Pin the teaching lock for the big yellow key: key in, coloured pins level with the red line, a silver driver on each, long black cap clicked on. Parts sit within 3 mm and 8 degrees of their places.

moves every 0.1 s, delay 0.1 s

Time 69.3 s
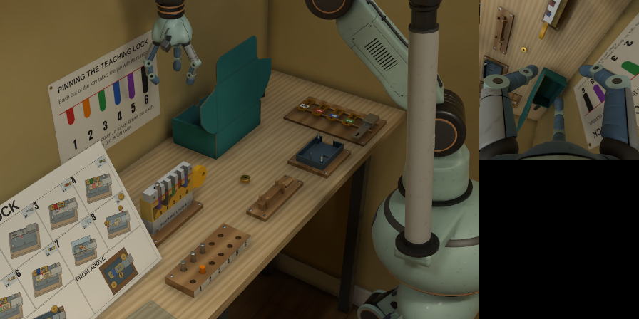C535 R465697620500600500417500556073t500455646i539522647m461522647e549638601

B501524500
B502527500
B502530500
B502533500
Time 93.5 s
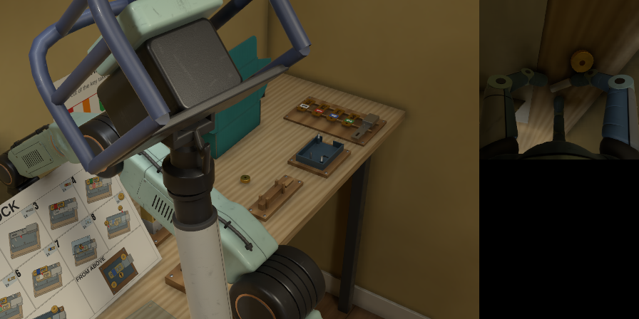C535 R392774551505600501432503573040t500472633i524515633m476514632e448668506

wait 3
Ri500499501
hold
hold
R498501500499500500500
R496501500499501501500t500504500i497498500m503498500
R494501499500502502500t500503499i498498499m503499499
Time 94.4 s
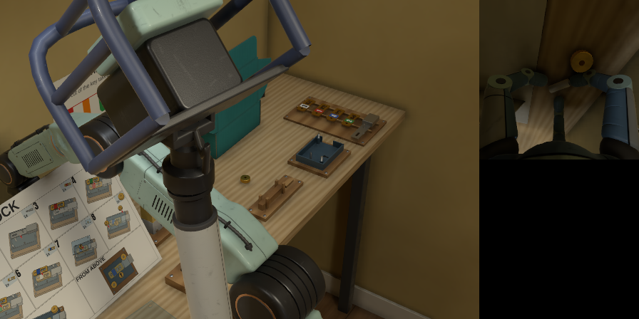C535 R391775551505600500433503574038t500473632i522513632m476513632e448669506

R493501498500502502500t500503499i497498499m504498499
R493501498500501502500t500503499i496498498m504498498
R493500499500501502500
R495500500500501502500m503498499
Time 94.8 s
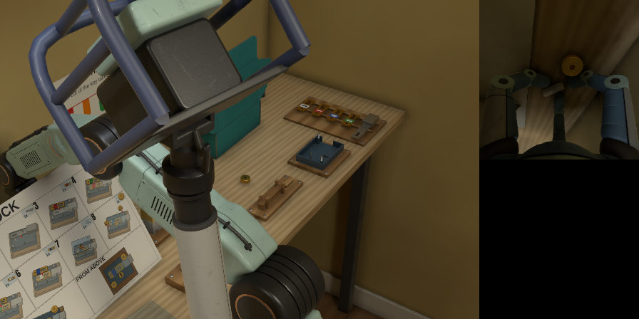C535 R388775551502600500434502575030t500476632i519511631m480511631e447669506

R497500500t500503501i498499502m502499502
R499501500t500503501i498499502m502499502
Rt500503501i498499502m502499502
R500501500t500504501i496498501m504498501
